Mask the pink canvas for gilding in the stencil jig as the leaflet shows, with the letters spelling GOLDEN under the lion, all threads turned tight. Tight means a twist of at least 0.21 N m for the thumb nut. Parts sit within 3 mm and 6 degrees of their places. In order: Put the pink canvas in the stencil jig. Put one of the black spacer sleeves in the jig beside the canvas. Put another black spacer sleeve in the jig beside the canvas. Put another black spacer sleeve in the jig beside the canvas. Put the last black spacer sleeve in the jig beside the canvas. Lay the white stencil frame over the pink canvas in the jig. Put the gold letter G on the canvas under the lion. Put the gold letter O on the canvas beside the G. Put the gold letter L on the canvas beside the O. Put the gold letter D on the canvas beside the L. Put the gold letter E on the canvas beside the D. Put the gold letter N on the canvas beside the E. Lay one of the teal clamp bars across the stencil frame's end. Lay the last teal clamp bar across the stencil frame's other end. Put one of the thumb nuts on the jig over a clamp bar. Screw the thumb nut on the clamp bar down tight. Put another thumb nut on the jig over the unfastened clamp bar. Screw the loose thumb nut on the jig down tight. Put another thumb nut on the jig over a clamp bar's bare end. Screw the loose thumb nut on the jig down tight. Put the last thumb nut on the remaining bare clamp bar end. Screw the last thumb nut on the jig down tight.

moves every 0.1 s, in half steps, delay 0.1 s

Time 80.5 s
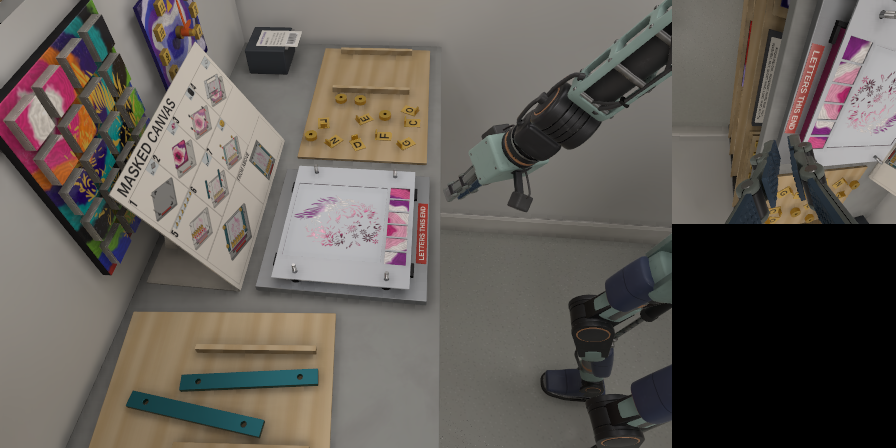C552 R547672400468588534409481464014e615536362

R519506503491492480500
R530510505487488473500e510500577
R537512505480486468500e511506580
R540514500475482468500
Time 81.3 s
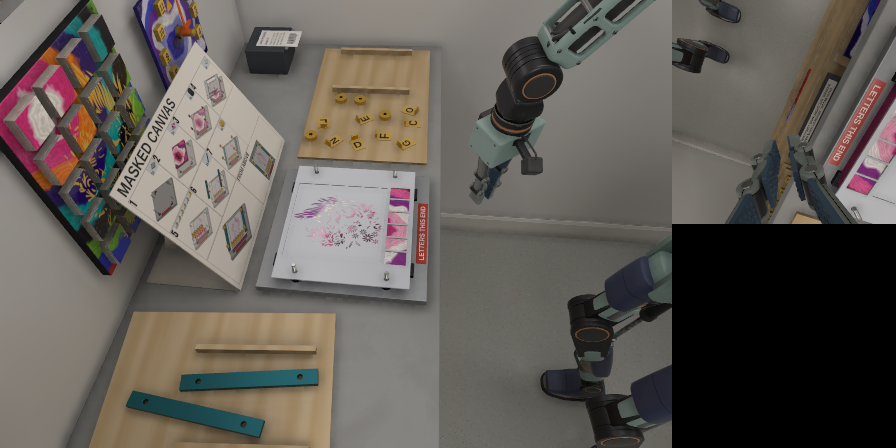C552 R561675402499600504414501449014e620539392

hold
hold
hold
hold
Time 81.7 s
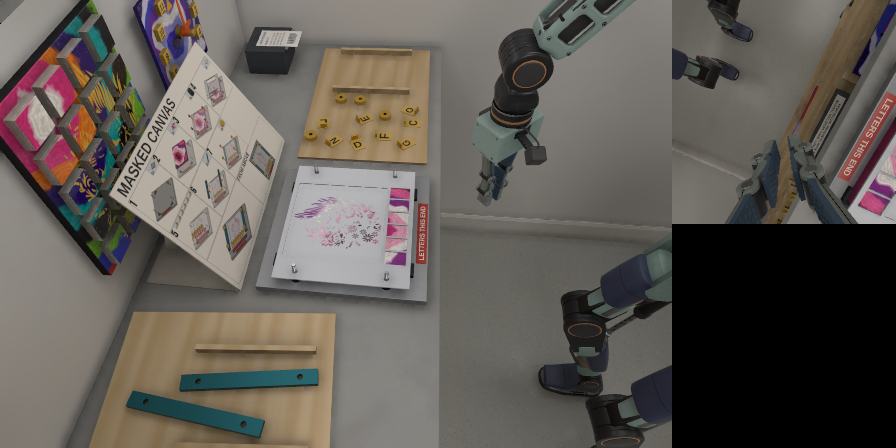C552 R563676401501600500415501447014e620540394

B503496500
B507491500
B512485500
B516481500
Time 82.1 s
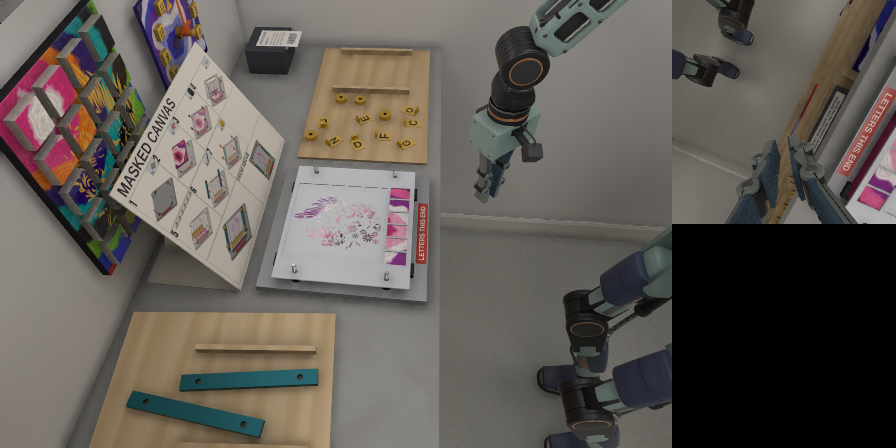C552 R561676405501600500415501447014e617540398

B519476500
B522472500
B525470500
B527467500
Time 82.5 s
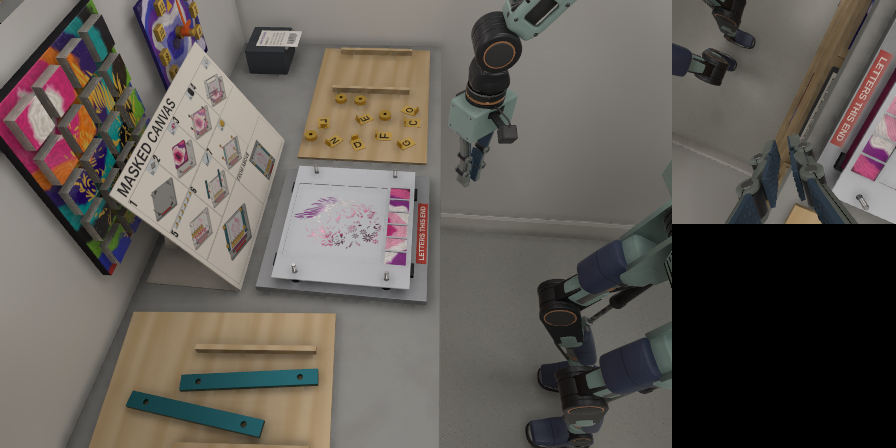C552 R553676418501600500415501447014e610540410

B529465500
B530463500
B530463500
R500500500 B529464500
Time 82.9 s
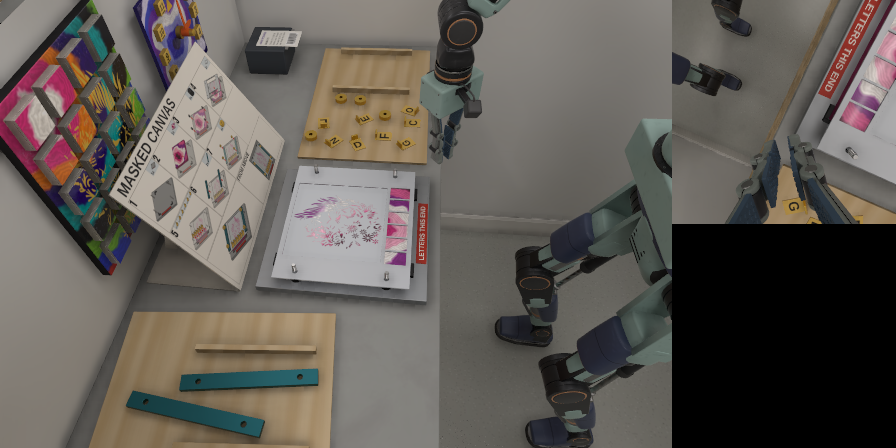C552 R542676435501600500415501447014e599540427

B528465500
B527467500
B525470500
B522473500
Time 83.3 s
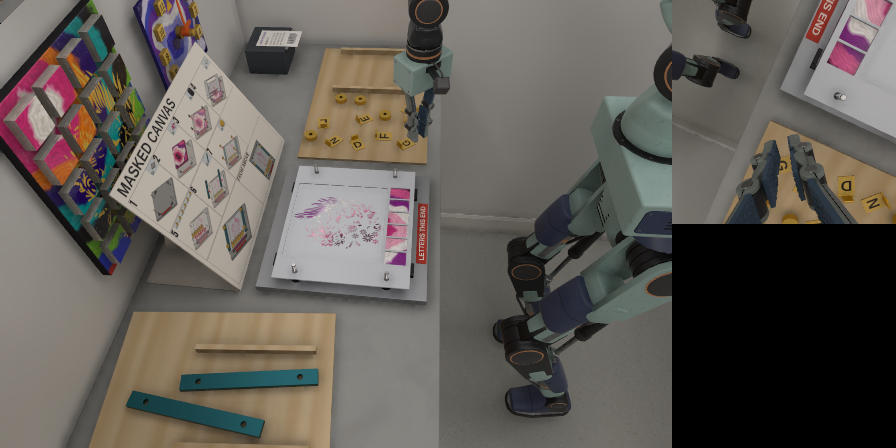C552 R532676451501600500415501447014e589540443

B518477500
B515481500
B511486500
B507491500
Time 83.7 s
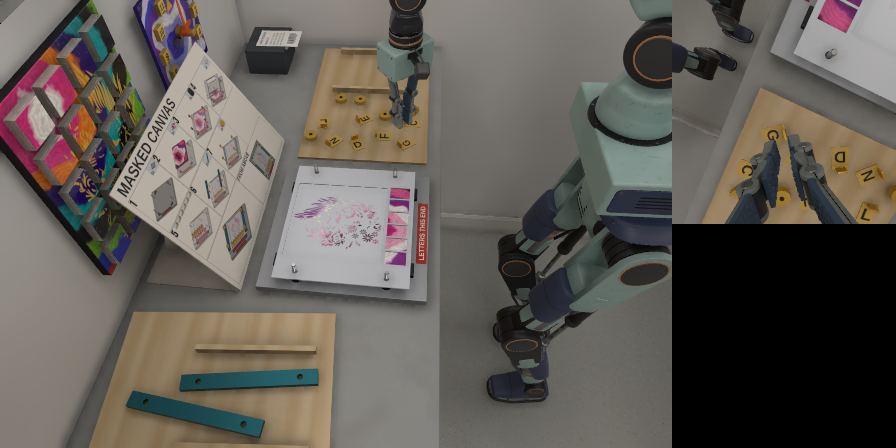C552 R526676460502600500415501447014e583540453

B503497500
hold
hold
hold
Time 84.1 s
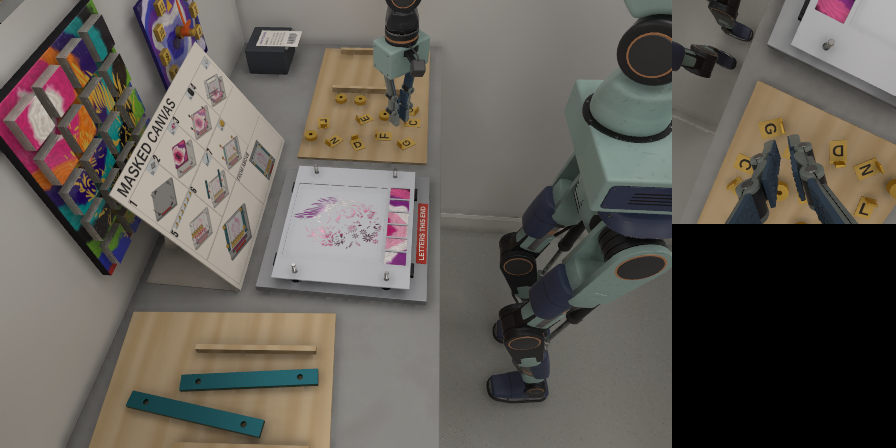C552 R525676461501600500415501447014e582540453

hold
R501518498
R502536497500502500500
R505548496499504502500
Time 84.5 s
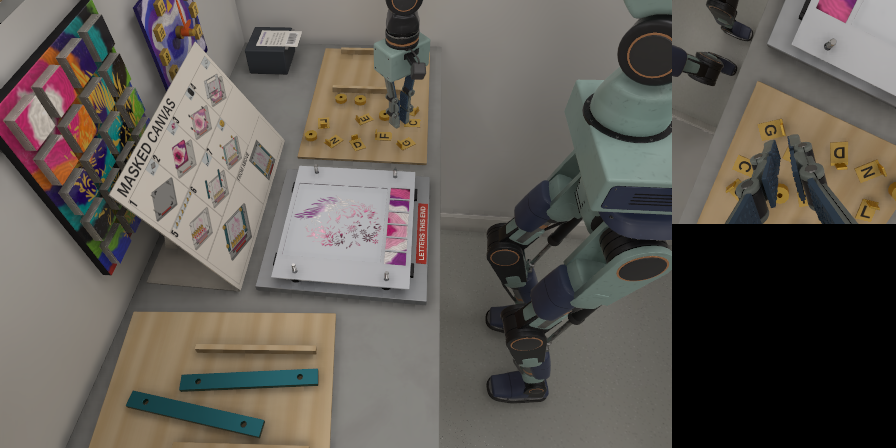C552 R526680461502600500415501448014e580542454

R505548496
R504544498
R504538498502502501500
R503532499
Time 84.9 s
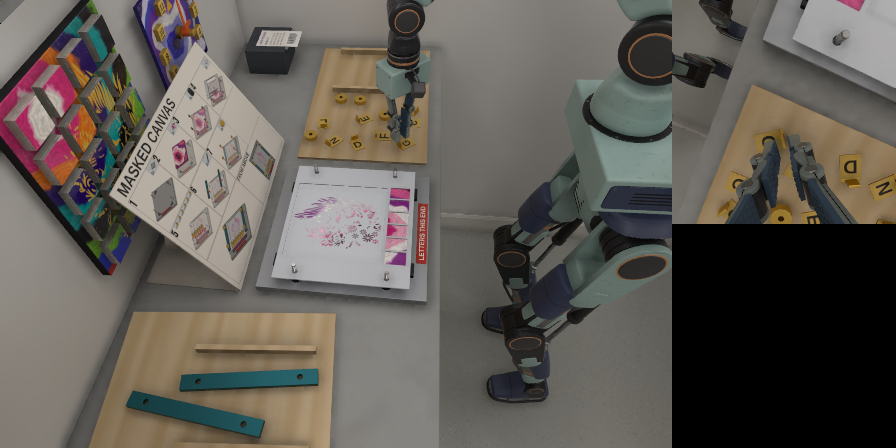C552 R526690460501600500414501449014e574546456

R500526500
R499516502
hold
hold
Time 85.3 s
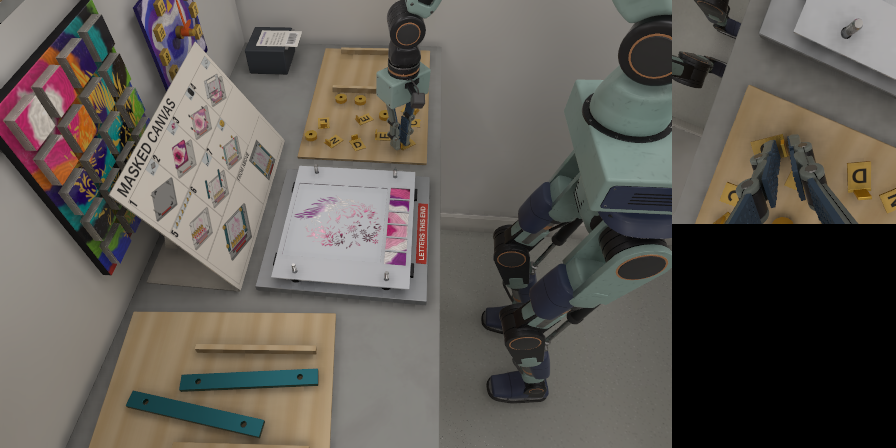C552 R526693460500600500414501450014e572548456

R501500498500500500486
hold
R500500500
hold
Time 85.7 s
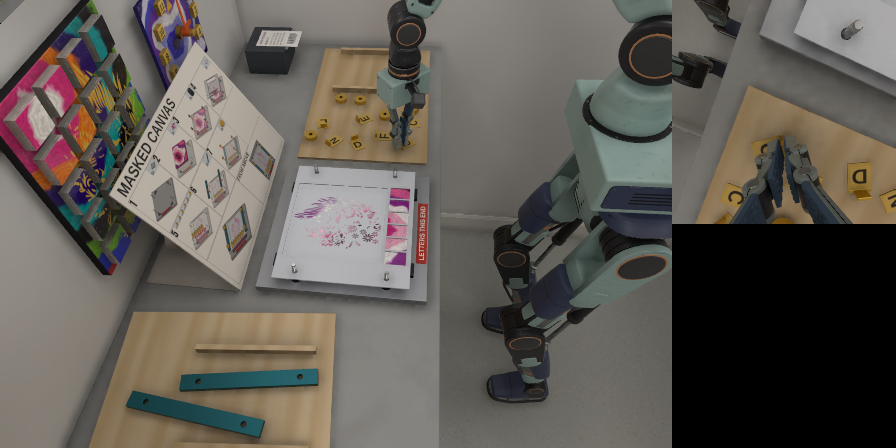C552 R527693460500600500414501450003e572548456

hold
hold
R500496500
R500474500
R499448497
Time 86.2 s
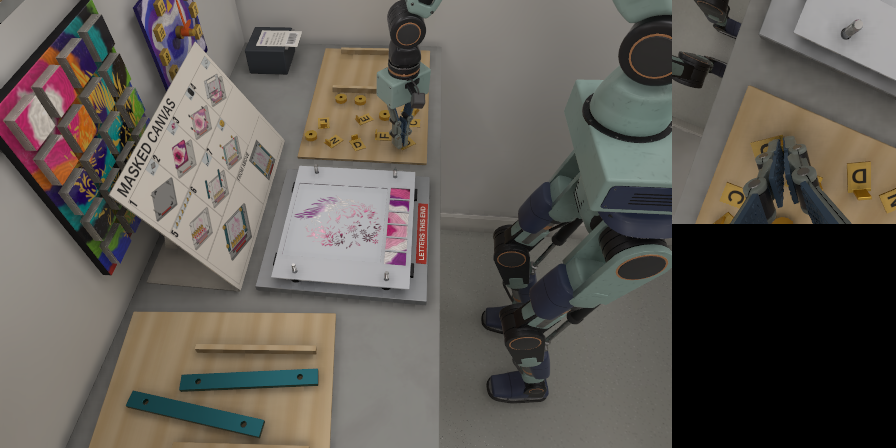C552 R527692460500600500414501449003e573547456

R497432479500504500500
R493430455500510500500
R490452427502518501500
R486480406502522501500
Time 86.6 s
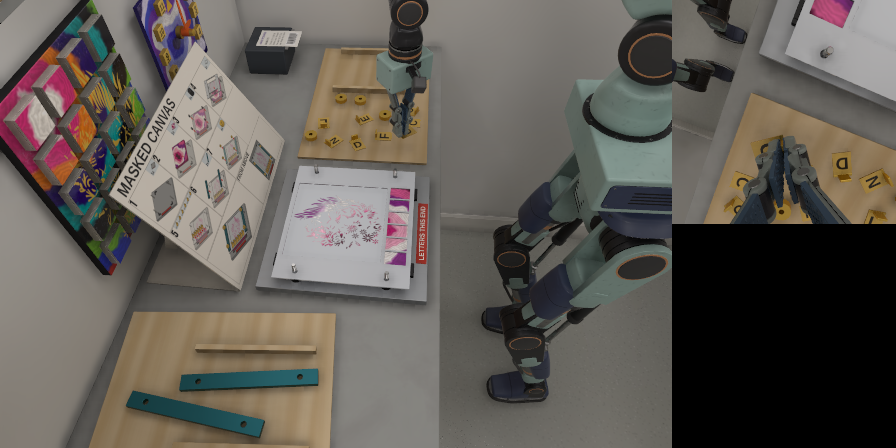C552 R525678453500600501411500454003e580539448

R482498398501524503500
R481500396501524503500
R484500395501524503500
R484500398501524503500
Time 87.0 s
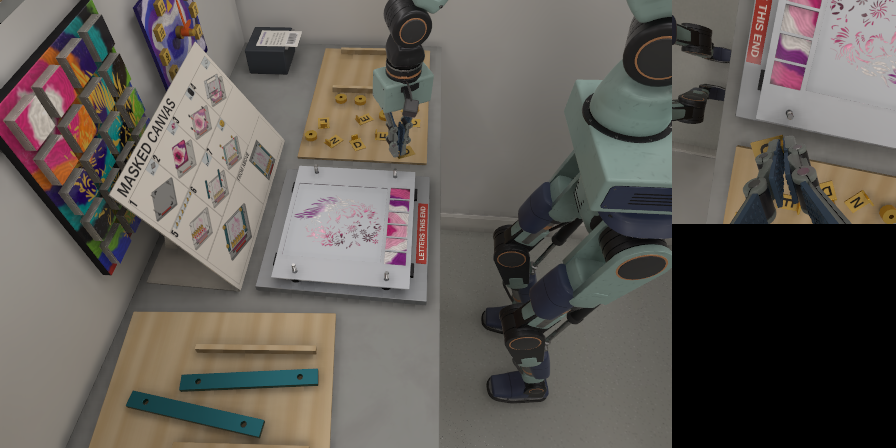C552 R522677431498600503404499471003e576538435

R483500397501524503500
R483500397502524501500
R483500397502524501500
R483500397501524503500
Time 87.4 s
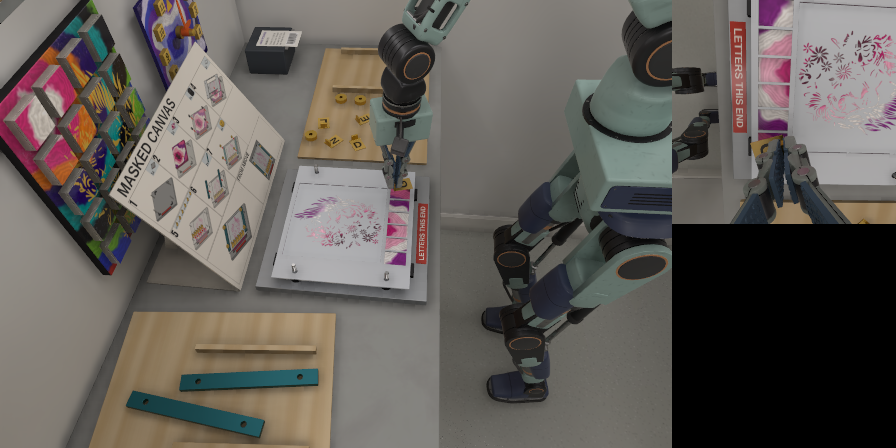C552 R518677409498600505401498488003e572539422

R483500397502524504500
R484502398502524504500
R485506408501522503500
R489512424499518502500
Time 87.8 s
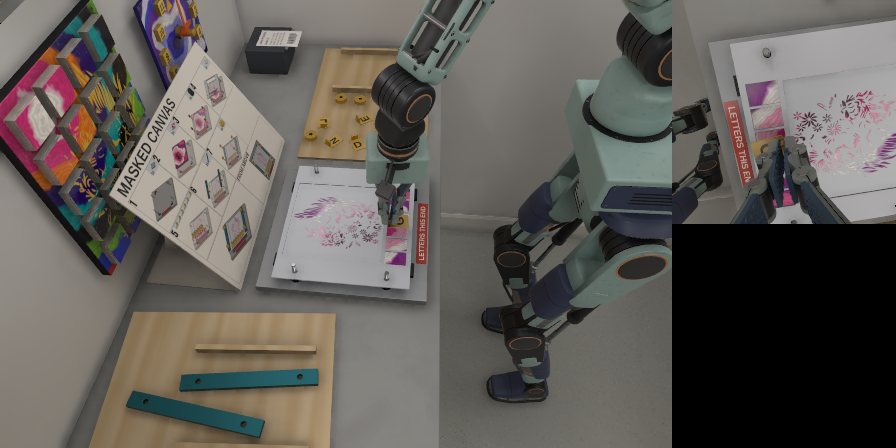C552 R514678386497600507400496506003e568543409

R492522452499512502500
R496530476499506502500
R498522492499502502500
hold
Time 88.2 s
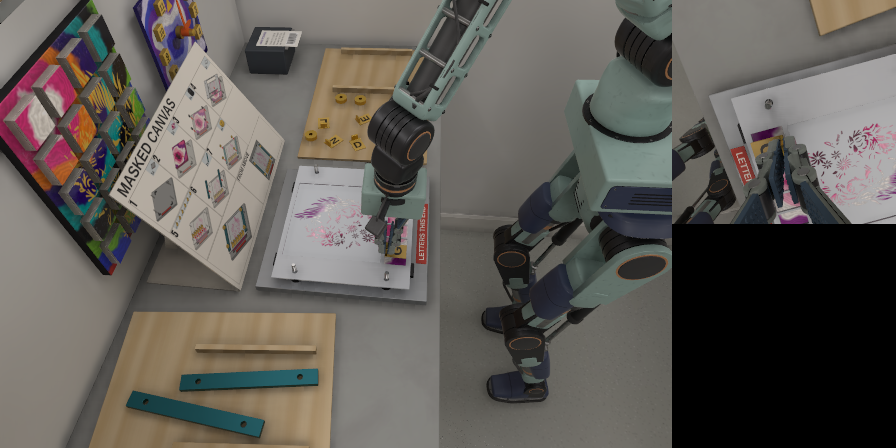C552 R513683377496600507401495514003e564547403

hold
hold
hold
hold
hold
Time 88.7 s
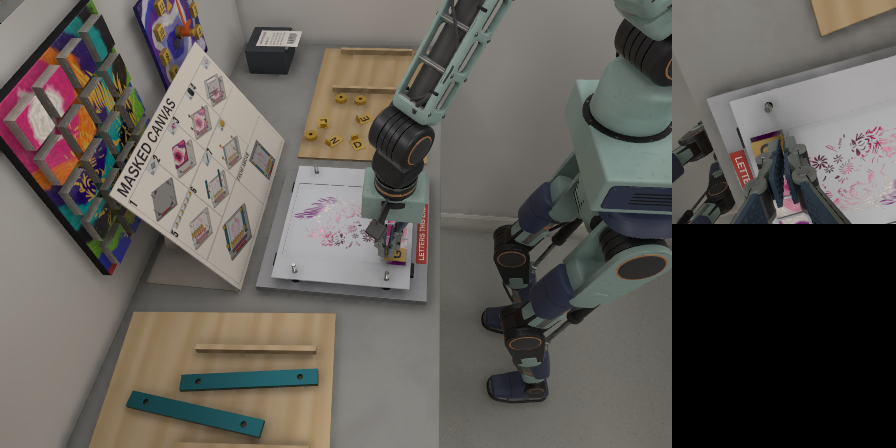C552 R513683377496600507401495514003e564547403

R500502500
R498506499
R498510499
R497512501
R500508500
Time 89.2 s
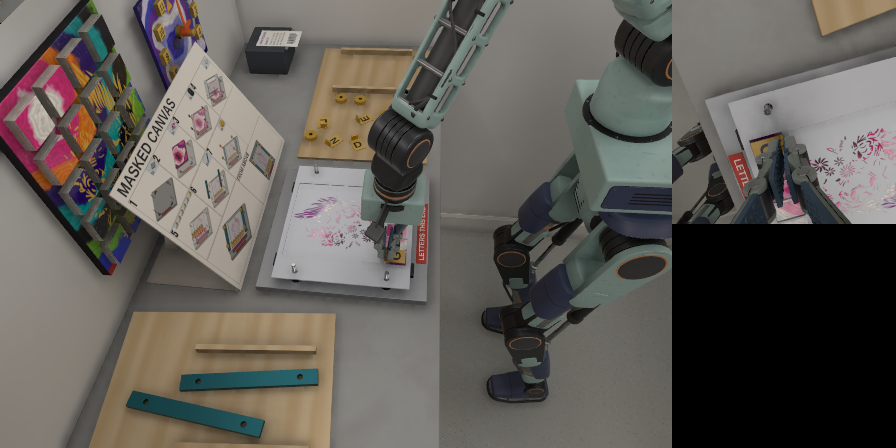C552 R512685377496600507401495514003e563548403

R501504498
R504502498498500499500
R503502499495500497500
R499504502492500495500
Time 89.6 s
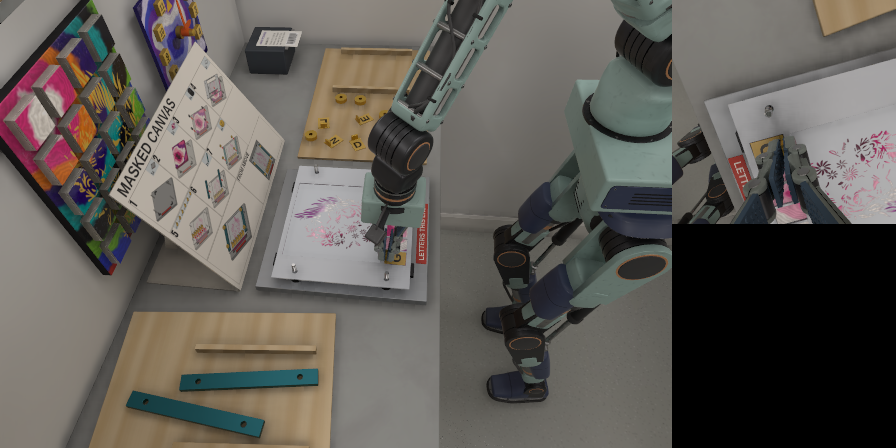C552 R513686377497600506401496514003e563548404

R498506503488500492500
R498506503490500494500
R499502502
hold
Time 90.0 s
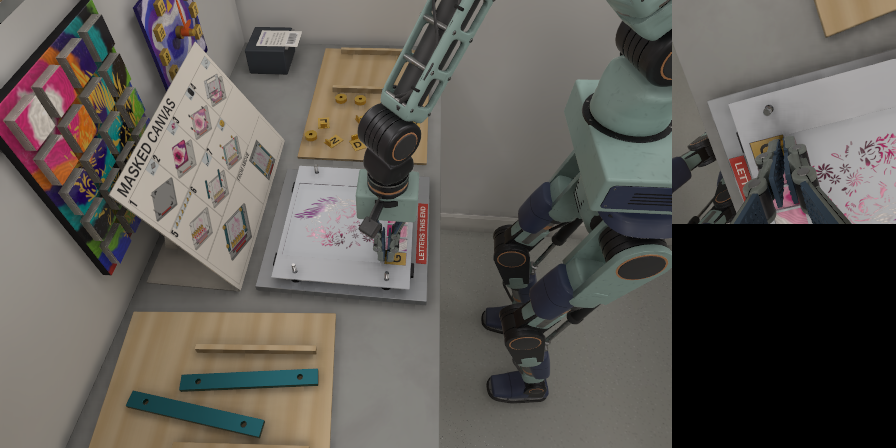C552 R512686377501600499401501514003e560550409

hold
hold
R500500500500500500510
R500500500500500500508
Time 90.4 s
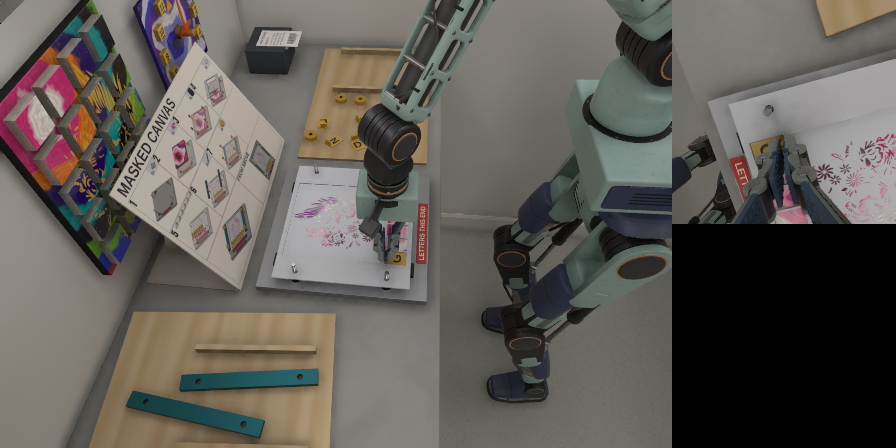C552 R512686377501600500401501514003e560550409

hold
hold
R500496500
R500474500
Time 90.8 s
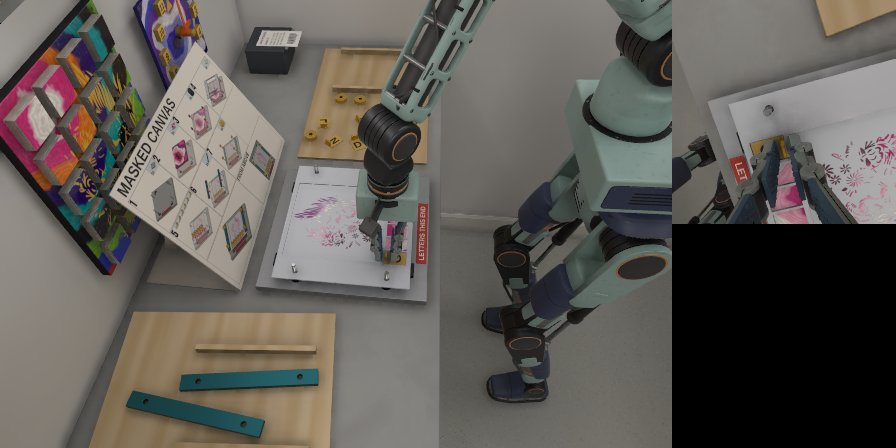C552 R512686377501600500401501514014e560549409

R500452507500506500500
R509458539500534500500
R519478571500566500500
R521492589500582500500
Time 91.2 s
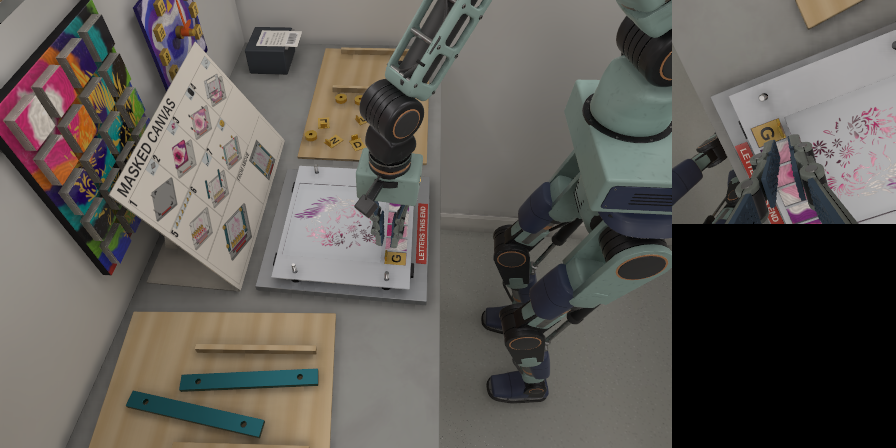C552 R514678385500600500408500539014e567543412

R521498594500586500500
R523500595501588498500
R523500595501588498500
R523500595501588498500
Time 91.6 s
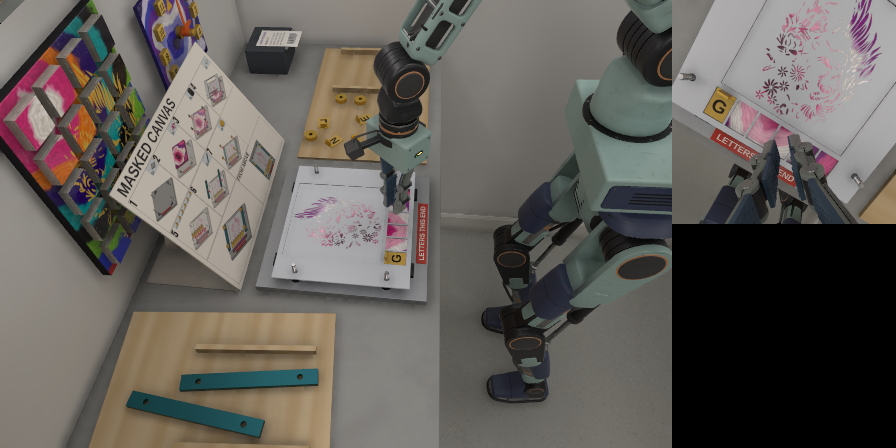C552 R519678406500600499451501587014e573539417

R523500595501588498500
R523500595503586499500
R522500597503588499500
R523500595500588500500
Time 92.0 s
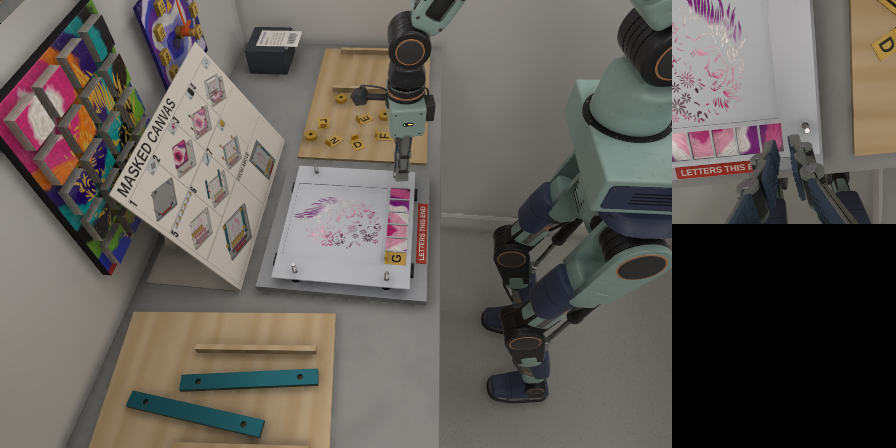C552 R524678426500600500515500599014e576537421

R523500595500588500500
R523500595501586498500
R522500592503586499500
R523500595503588499500e491506511
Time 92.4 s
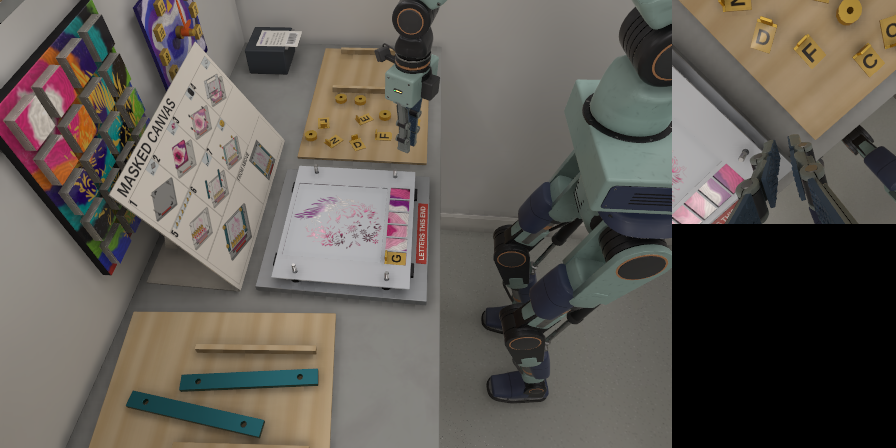C552 R529678447500600499572500569014e576536425

R523500595501588498500e487508513
R521500594500586500500e487512517
R521500594502586501500e484512521
R523500595503586499500
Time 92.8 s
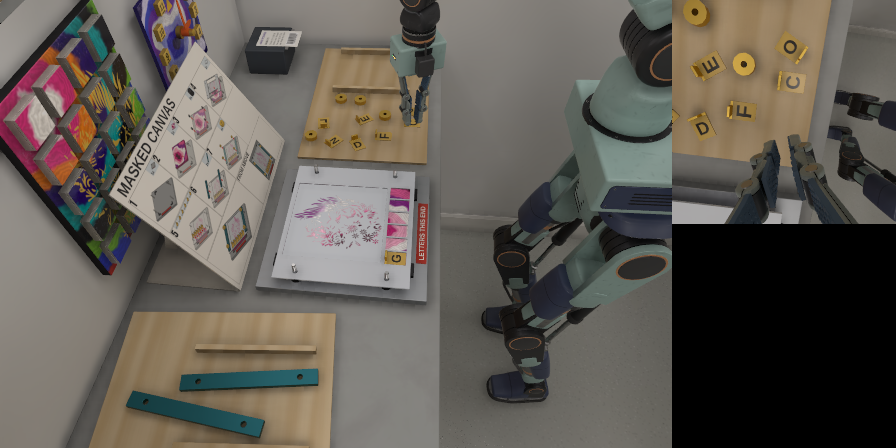C552 R534678468500600499600500509014e573539430

R522502592503584499500
R520508588501580498500
R517516577500570500500
R512532548502544501500
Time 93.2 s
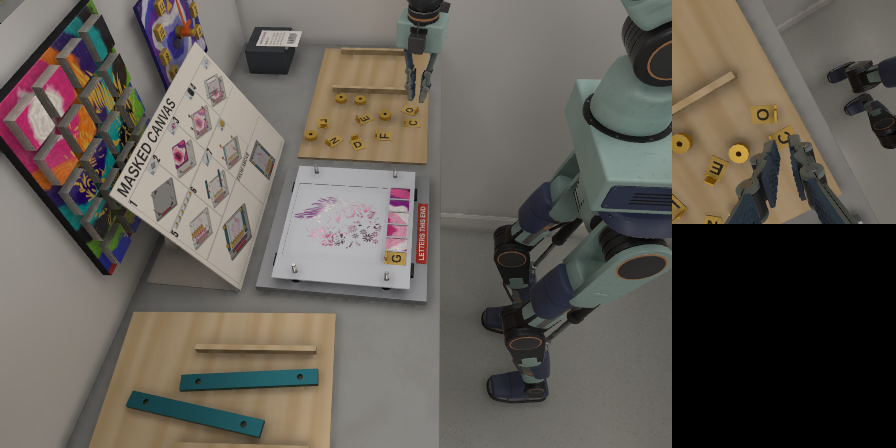C552 R539680487500600499588499452014e567544436

R507540523503522499500
R501526506
hold
hold
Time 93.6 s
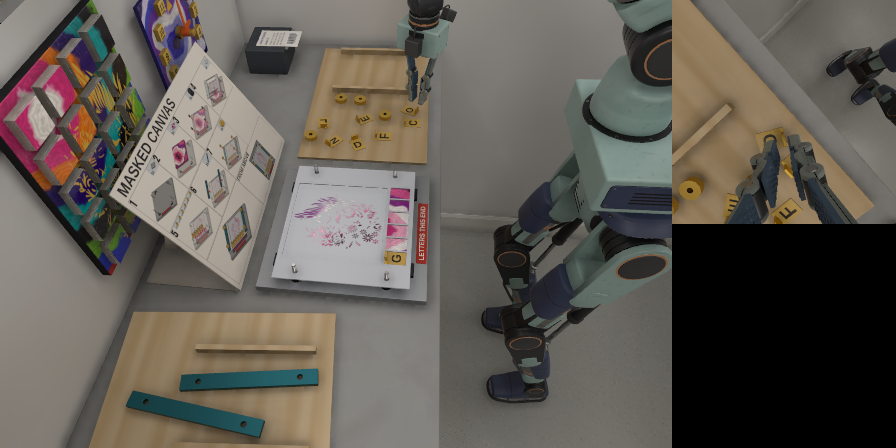C552 R540685490501600500582499443014e564547438

R498500499
hold
hold
hold
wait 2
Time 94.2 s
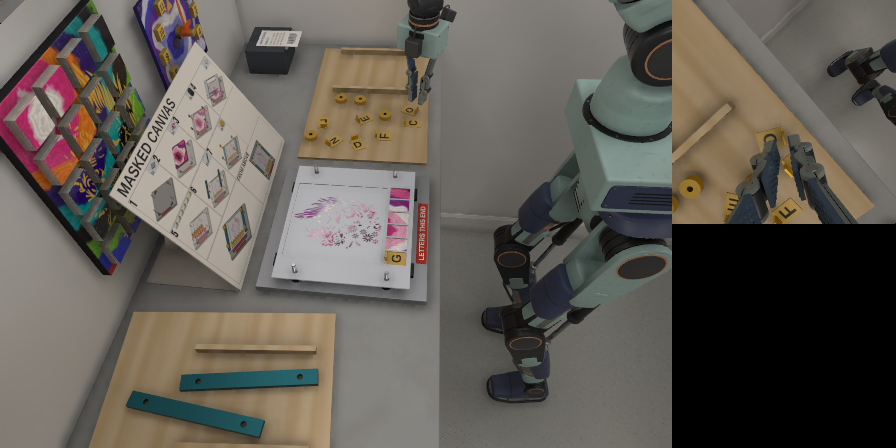C552 R539685490501600500583500444014e564547438

R500516500
R500532500
R499538502
R500532500499500502500
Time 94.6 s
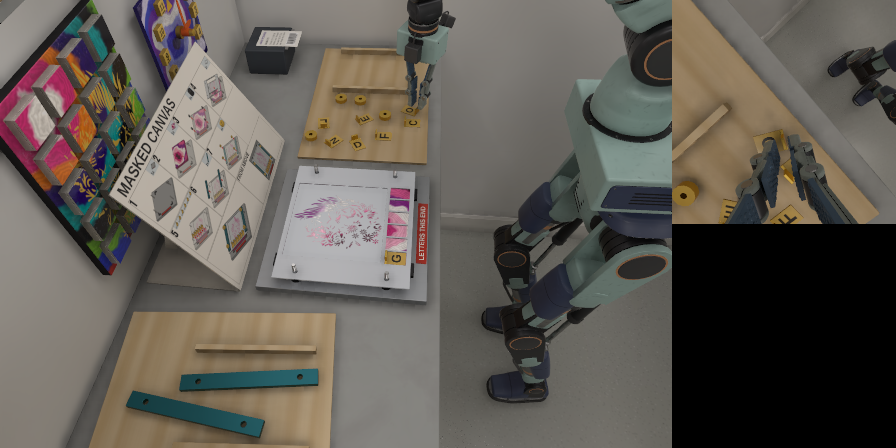C552 R539690490501600500583499444014e561550441

R502518501
R502506501500500500486
hold
hold
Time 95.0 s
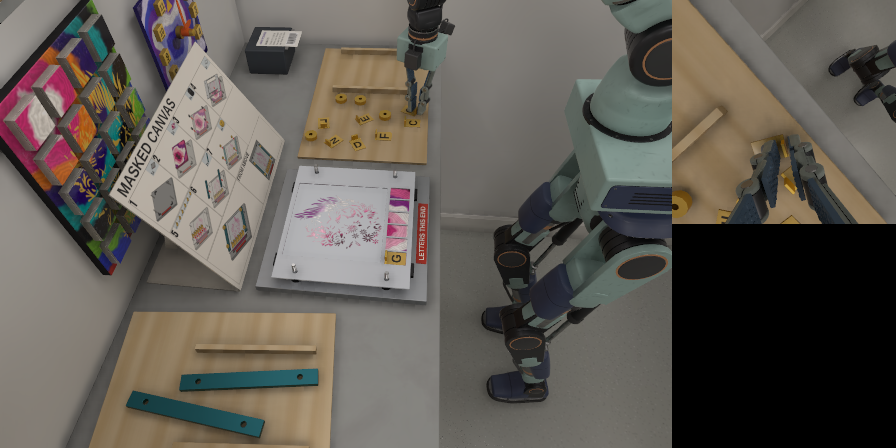C552 R539693490500600500583500444006e560552442

hold
hold
hold
R500494500
R500472500
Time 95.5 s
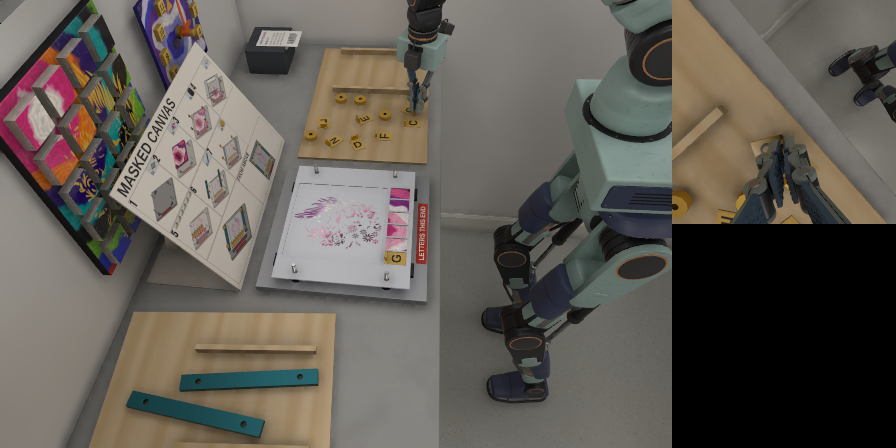C552 R539693490500600500583500444003e561551442

R499446494500496500500
R494430475500476500500
R489432450500454500500
R484456428498432499500
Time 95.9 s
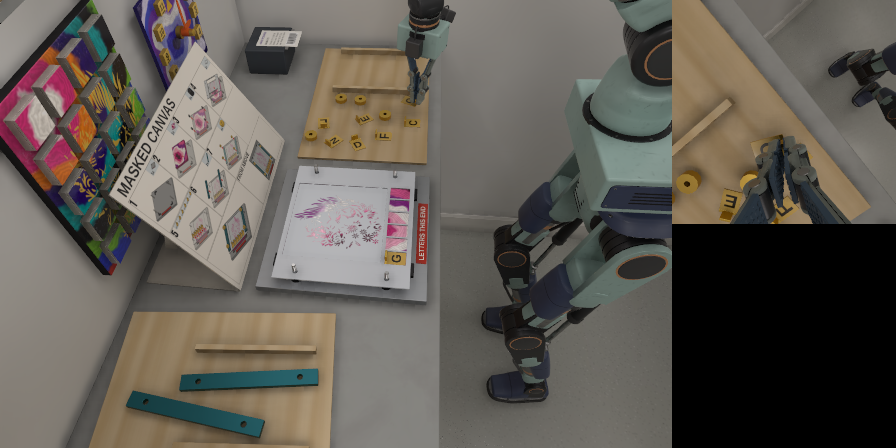C552 R538681486500600500589500454003e569543435

R480484416498416499500
R477498410498410499500
R478498408500410500500
R478500408500410500500
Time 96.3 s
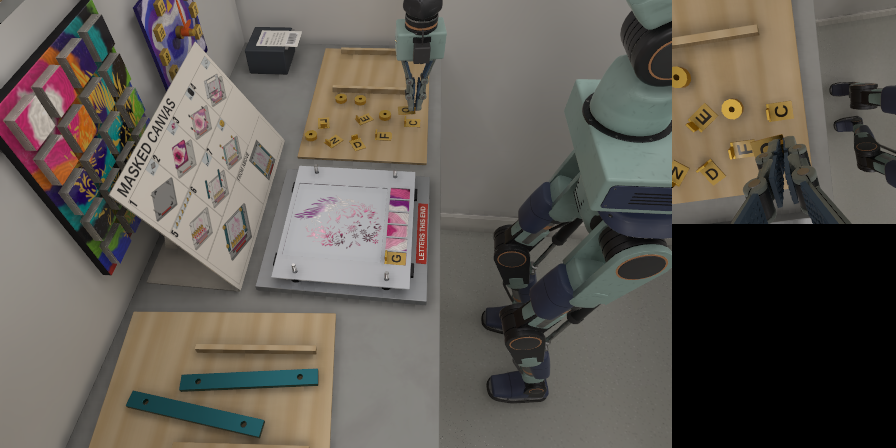C552 R534677468501600500599500515003e574538429

R478500408497410501500
R477500410497410501500
R477500410500410500500
R478500408500410500500
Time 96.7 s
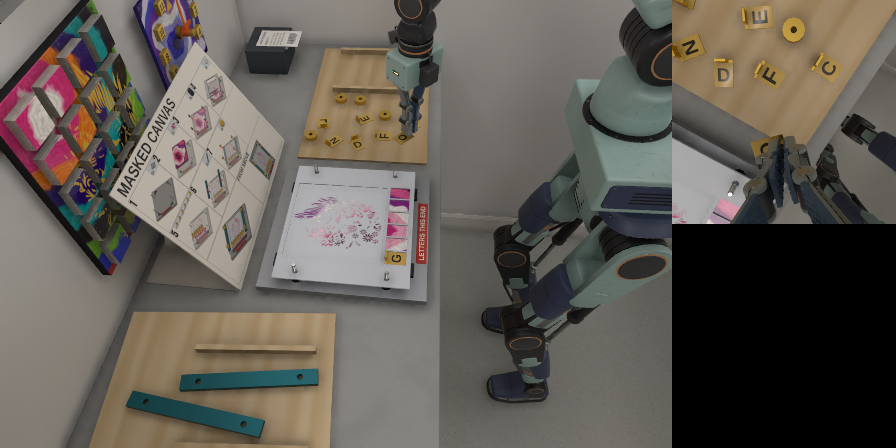C552 R529677448500600500567500574003e576536424

R478500408500410500500
R479500411501412498500
R479500411501412498500
R477500410503410499500
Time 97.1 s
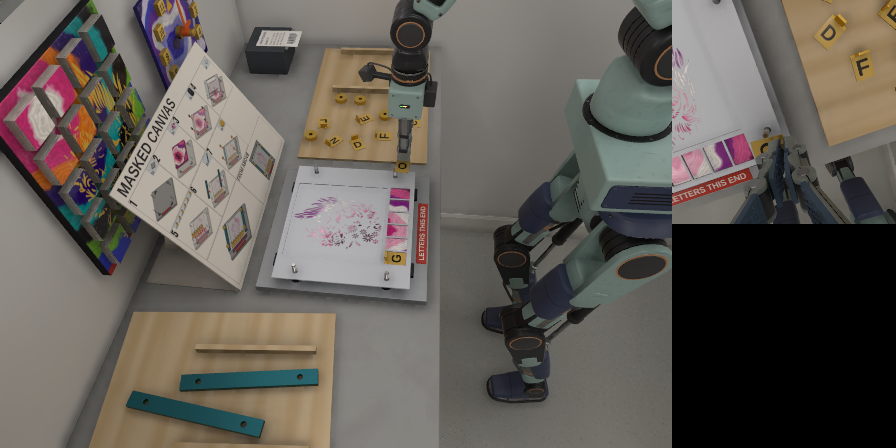C552 R524677428501600502506498600003e576536420

R477500410503410499500
R480500409504410498500
R479500411504412498500
R477500410503412499500
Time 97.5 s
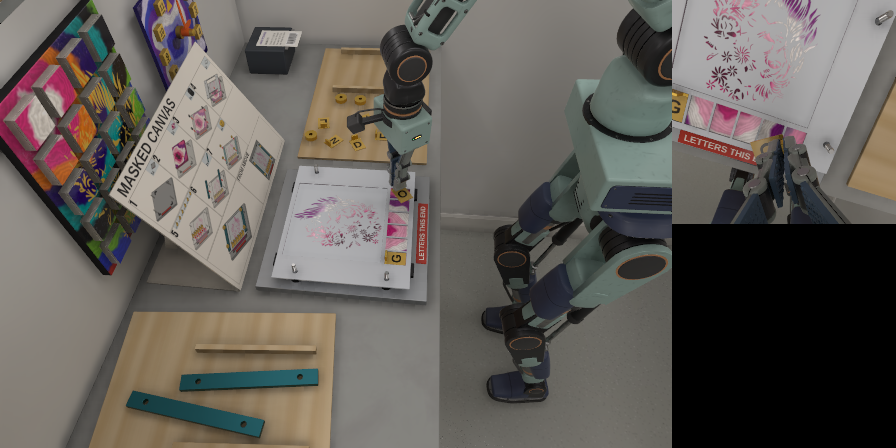C552 R519677408500600505441496580003e573538414

R479502411503412499500
R479506418503418499500
R483512430503432499500
R488524455502456501500
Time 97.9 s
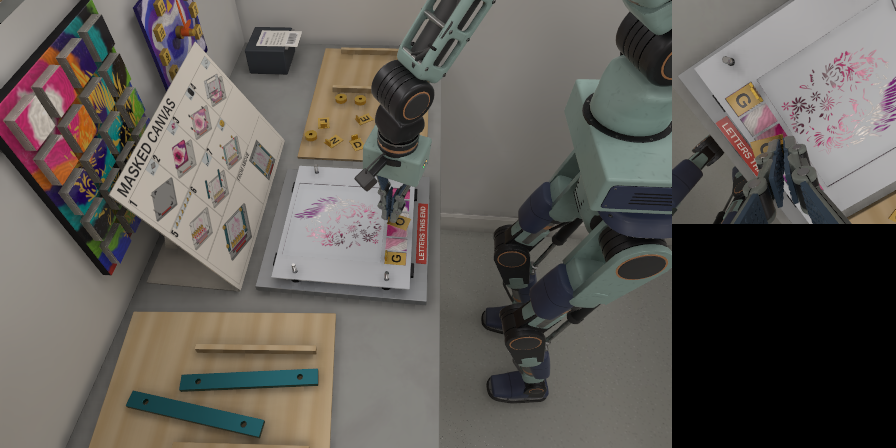C552 R515678390497600507405495530003e568542409

R495532478500478500500
R500524493500492500500
R498508499
R500500500499500502500
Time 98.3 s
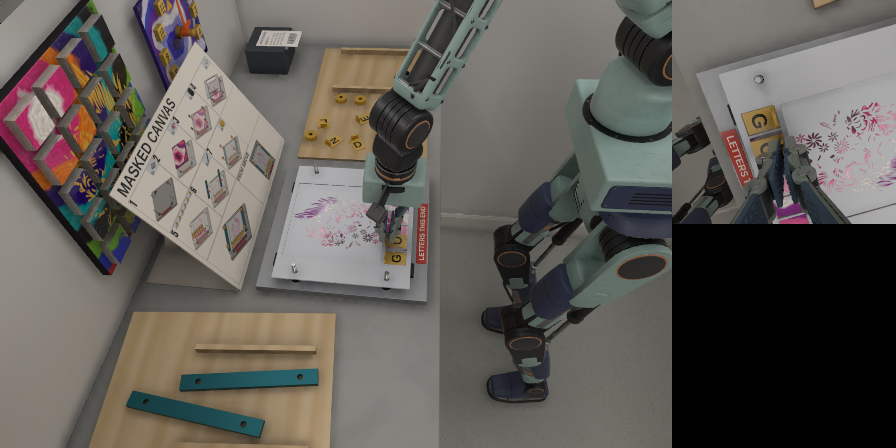C552 R513683385496600507401495514003e565545407

hold
hold
R500500500501500498500
hold
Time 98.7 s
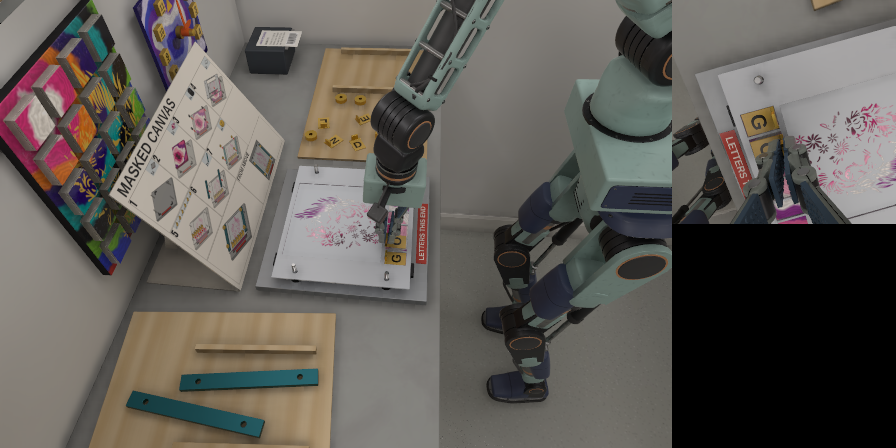C552 R513683385496600507401495514003e565545407

R500500500
hold
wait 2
R501504503
R501508503
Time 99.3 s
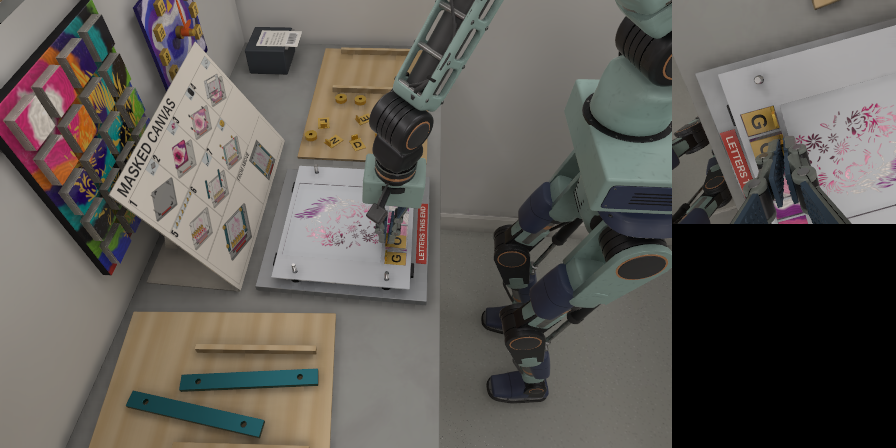C552 R513683385496600507401495514003e565545407

R500510500
R501508498
R501504498502500501500
R503502499500500500500
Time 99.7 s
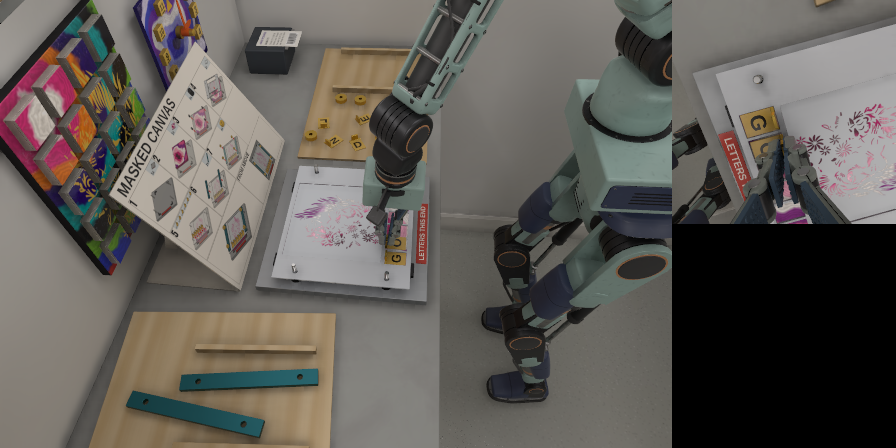C552 R514685385496600508401495514003e564546407

R501502498495500497500
R500504500492500495500
R498506503490500494500
R498504503490500494500
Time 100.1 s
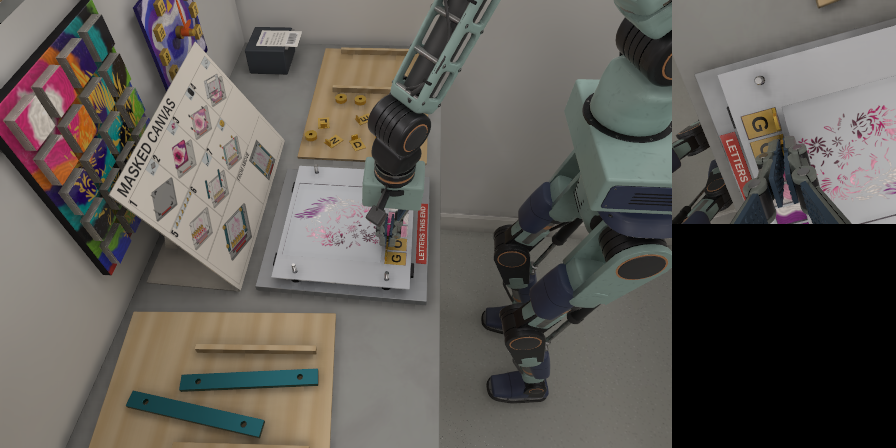C552 R514686385499600504401498514003e562547411

hold
hold
hold
hold
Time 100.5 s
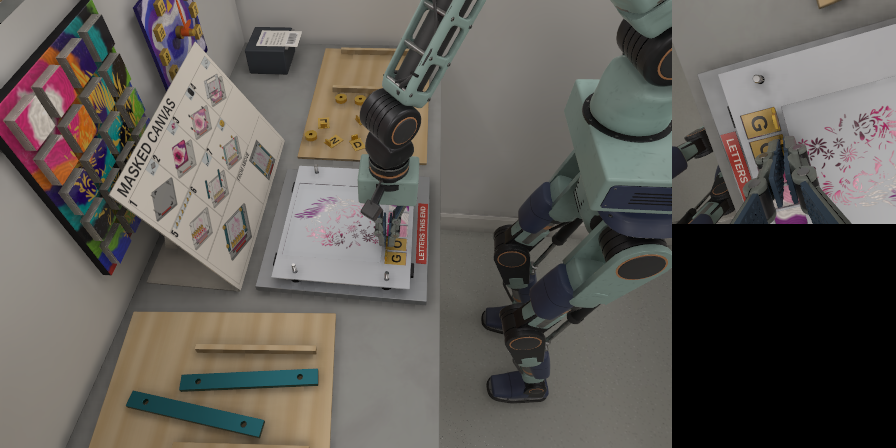C552 R513686385501600500401501514003e561548413

R500500500500500500510
R500500500500500500508
hold
hold
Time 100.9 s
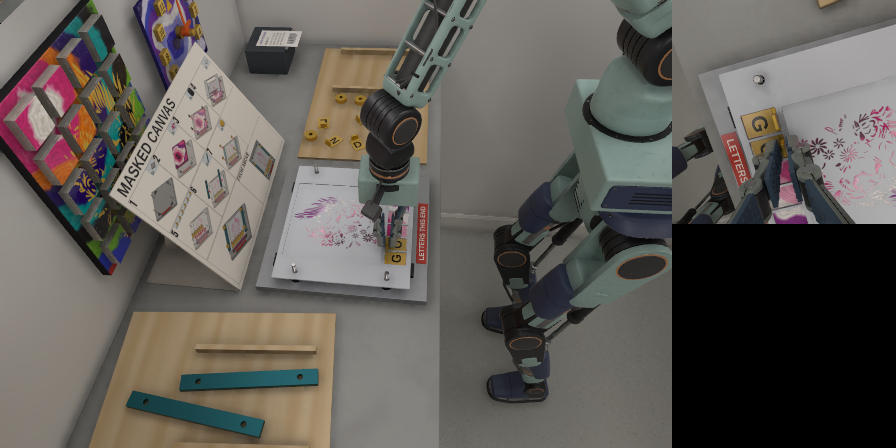C552 R513686385501600500401501514014e561548413

R500496500
R500474500
R498452506500502500500
R488458537500516500500
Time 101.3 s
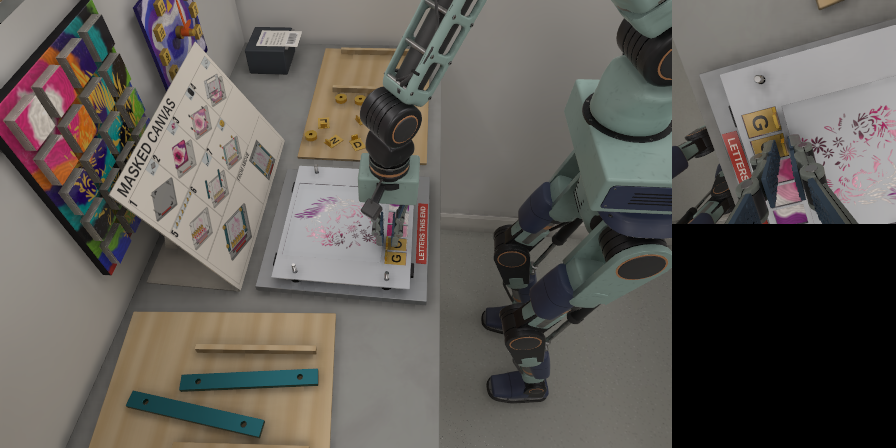C552 R513682386501600500401501515014e564545414

R478480569500530500500
R471494586500536500500
R469498589500536500500
R470500588500538500500
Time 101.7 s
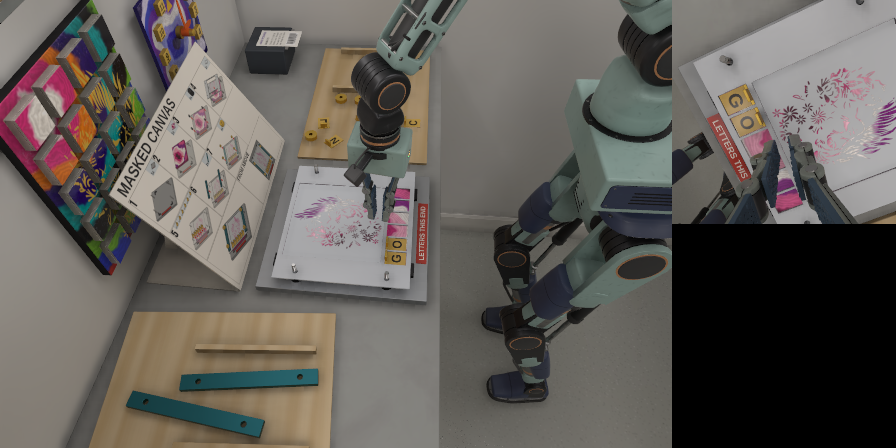C552 R509678400500600500406500535014e565544421

R470502588500538500500
R470500588500536500500
R469500589502538501500
R470500588502538501500
